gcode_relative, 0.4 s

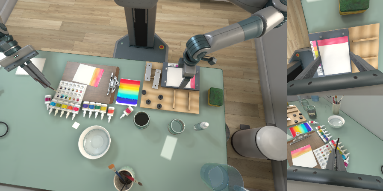R 652 -340 141, 48 48 -73, 71 -70 0, 5. L 490 301 37, 0 0 -100, 100 0 0, 113. Base. Camera 863 145 770, -31 -5 -95, -12 99 -1

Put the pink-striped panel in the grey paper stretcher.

T1 G91 G1 X0.0 Y0.0 Z0.0 A0.0 B0.0 C0.0 S0.0
T2 G91 G1 X-0.5 Y-0.2 Z0.2 A0.1 B0.3 C-0.5 S128.0
